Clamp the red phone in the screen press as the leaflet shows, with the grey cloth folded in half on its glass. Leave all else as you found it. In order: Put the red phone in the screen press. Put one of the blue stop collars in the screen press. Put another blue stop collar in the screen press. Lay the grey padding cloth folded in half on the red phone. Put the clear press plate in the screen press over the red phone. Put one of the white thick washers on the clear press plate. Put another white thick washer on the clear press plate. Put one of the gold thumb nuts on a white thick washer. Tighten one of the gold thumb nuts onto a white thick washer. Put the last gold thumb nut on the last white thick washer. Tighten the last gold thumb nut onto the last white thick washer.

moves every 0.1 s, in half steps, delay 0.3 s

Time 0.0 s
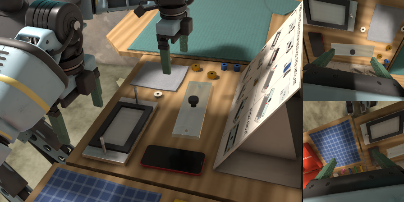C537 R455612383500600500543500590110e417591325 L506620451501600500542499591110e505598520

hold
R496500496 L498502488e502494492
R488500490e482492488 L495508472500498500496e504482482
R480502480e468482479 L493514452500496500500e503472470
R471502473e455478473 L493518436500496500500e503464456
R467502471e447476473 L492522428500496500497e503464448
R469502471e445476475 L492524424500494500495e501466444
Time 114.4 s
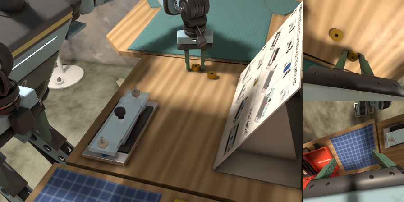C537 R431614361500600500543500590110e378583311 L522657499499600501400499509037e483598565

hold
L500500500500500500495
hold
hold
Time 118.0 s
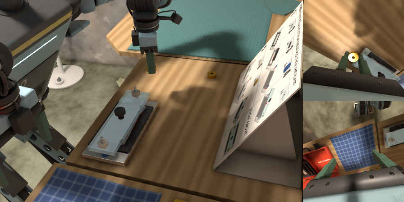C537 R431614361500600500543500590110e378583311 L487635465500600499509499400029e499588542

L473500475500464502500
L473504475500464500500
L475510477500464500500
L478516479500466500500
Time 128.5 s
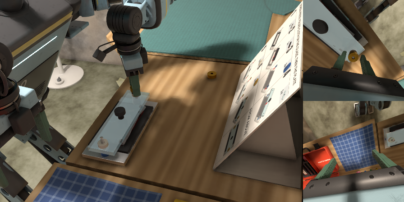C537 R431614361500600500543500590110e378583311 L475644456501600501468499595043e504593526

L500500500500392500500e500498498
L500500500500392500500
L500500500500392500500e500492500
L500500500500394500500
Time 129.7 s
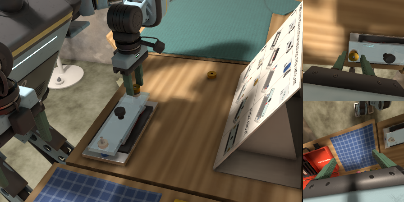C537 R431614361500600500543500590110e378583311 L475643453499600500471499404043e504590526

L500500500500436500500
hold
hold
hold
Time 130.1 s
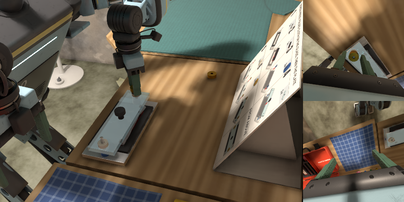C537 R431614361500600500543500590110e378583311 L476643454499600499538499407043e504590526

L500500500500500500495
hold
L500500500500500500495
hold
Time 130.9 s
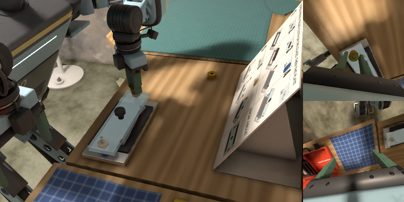C537 R431614361500600500543500590110e378583311 L476643454499600499547499412029e504589526

L500500500500500500500
hold
hold
L500500500500540500500
L500500502500580500500
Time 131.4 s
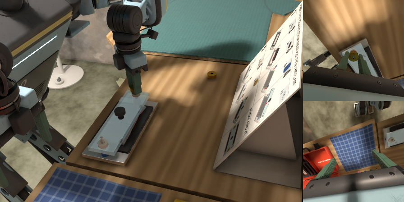C537 R431614361500600500543500590110e378583311 L476643454500600499547499412028e504589526

L500502502500596500500e500502502
L500502502500596500505
L500502502500596500500
L500502500500596500500
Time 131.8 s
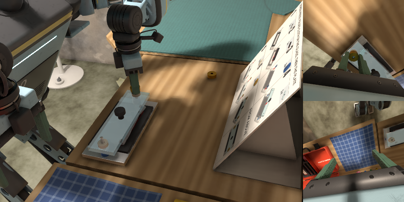C537 R431614361500600500543500590110e378583311 L476643453499600499511499401027e504590526

L500502500500596500500e500498500
L500502500500596500500
L500502502500596500500
L500502502500596500500
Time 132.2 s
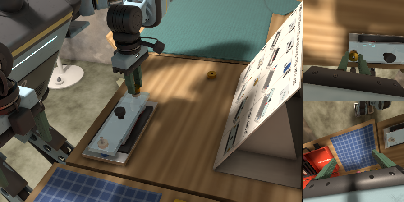C537 R431614361500600500543500590110e378583311 L475643453499600500443499418027e504591526

L500502500500598500500
L500502500500596500500e500502498
L500502500500596500500
L500502500500596500500
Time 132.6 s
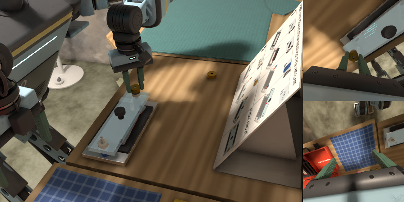C537 R431614361500600500543500590110e378583311 L474643454499600501401499485027e504592526

L500502500500596500500e500504500
L498502500500596500500
L498500500500596500500
L498500500500598500500e500500498
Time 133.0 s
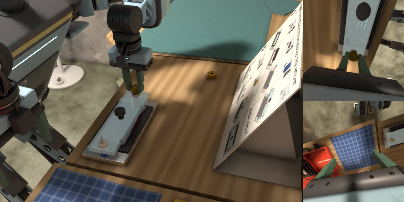C537 R431614361500600500543500590110e378583311 L474643455500600501416499554027e504593526

L498500502500598500500
L498500502500596500500
L498500502500596500500
L498500502500598500500e500502500
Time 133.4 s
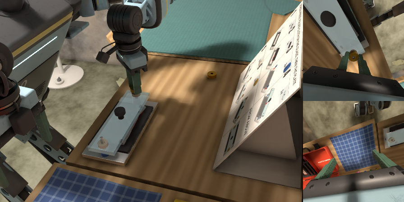C537 R431614361500600500543500590110e378583311 L475643455501600501464499593027e504593526

L498500502500596500500
L498500502500596500500
L498500502500598500500e500502502
L500500502500596500500
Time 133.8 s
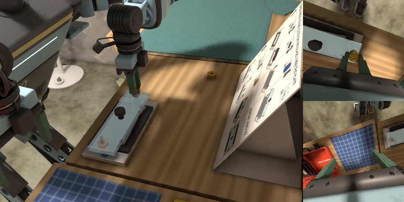C537 R431614361500600500543500590110e378583311 L476644455501600500535500594027e504594526

L498500500500596500500
L498500500500596500500e500500498
L498500500500596500500
L498500500500590500500
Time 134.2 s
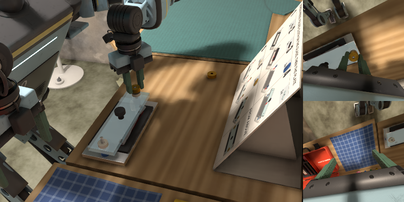C537 R431614361500600500543500590110e378583311 L476644455501600499592499539027e504595526

L498500500500556500500
L498500500500522500500
hold
hold
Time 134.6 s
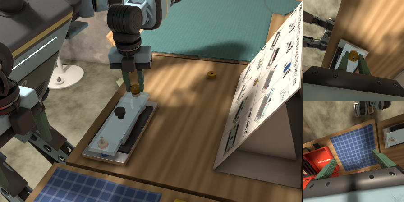C537 R431614361500600500543500590110e378583311 L476644454500600499598499481027e504596526

L498500500500498500516
hold
hold
hold
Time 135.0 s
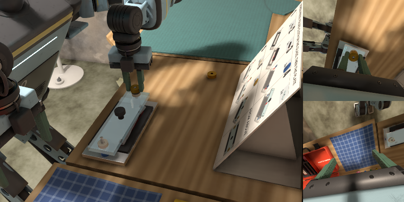C537 R431614361500600500543500590110e378583311 L476644454500600499598499479027e504596526

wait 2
L500500500500458500500e500494502
L500500500500414500500
L502500500500398500500
L502502500500398500500e500494502
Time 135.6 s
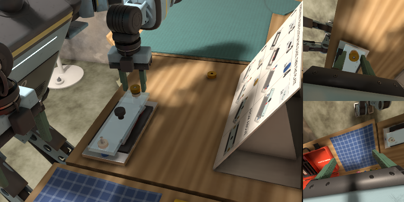C537 R431614361500600500543500590110e378583311 L476644454500600499598499479043e504596525

L502500500500398500500
L500500500500398500500
L500500500500398500500
L498502500500398500500e500494500
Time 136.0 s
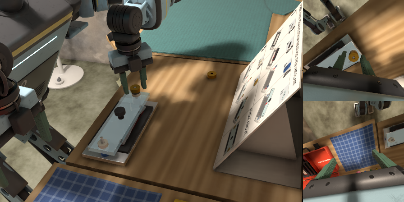C537 R431614361500600500543500590110e378583311 L476644455501600500589499546043e504595526

L498502500500398500500
L500500500500398500500
L500500500500396500500
L500500500500396500500e500492502
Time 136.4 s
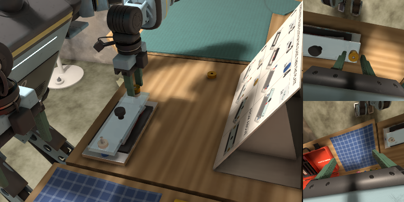C537 R431614361500600500543500590110e378583311 L475644455501600500532499595043e504594526

L500500500500398500500
L502498500500398500500
L500500500500398500500
L500500500500398500500e500492502
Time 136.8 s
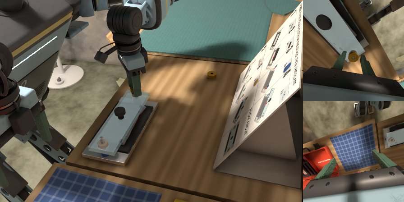C537 R431614361500600500543500590110e378583311 L474644455500600501456499590043e504593526

L500500500500398498500
L500500500500398498500
L500500500500398500500
L500500500498398500500e498494500
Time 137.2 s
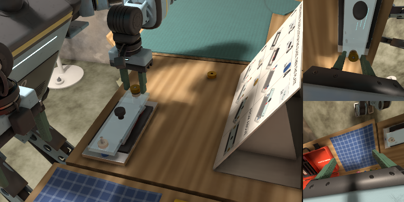C537 R431614361500600500543500590110e378583311 L474644455499600501403499526043e504592526

L500500500500396500500
L500498502500396500500
L500500500500398500500e500494502
L500500500500398500500
